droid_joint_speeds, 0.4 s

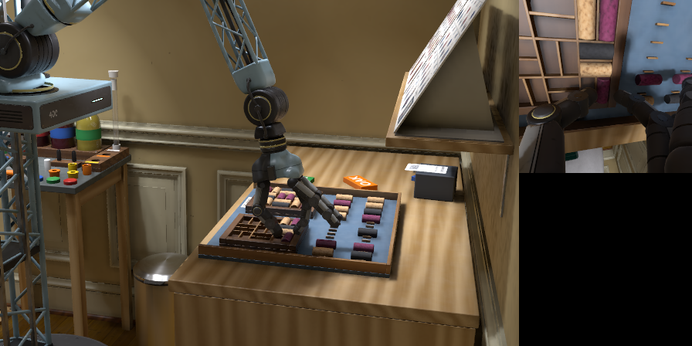R joints 0 48 -4 105 2 14 -9, 764 -43 58, 21 -5 -98, 97 10 20, 24, tips 0 -24 176, 30 113 167, 0 22 178, -30 114 165. Torso joints 602. Camera 1170 -1505 616, -30 91 -27, 95 31 1

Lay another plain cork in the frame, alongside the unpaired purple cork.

[0.10, 0.00, 0.41, -0.20, -0.47, 0.27, -0.78, 0.82, 0.000, 0.000, 0.000, 0.000, 0.017, -0.016, 0.000, 0.000, 0.000, 0.000, 0.011, -0.009, 0.000]
